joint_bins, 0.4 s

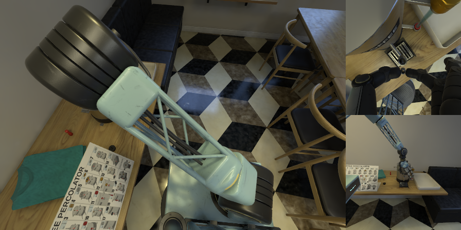R joints -74 44 -32 101 32 35 69, 525 545 179, 14 7 -99, 72 -69 6, 9, tips 0 -18 158, 30 108 169, 0 15 160, -30 114 166. Torso joints 570. Base. Camera 7 210 925, 50 4 -86, 8 -100 0

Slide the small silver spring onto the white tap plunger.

127 129 128 128 128 127 129 0 128 128 128 128 130 128 128 129 129 128 130 127 128 128 128 128
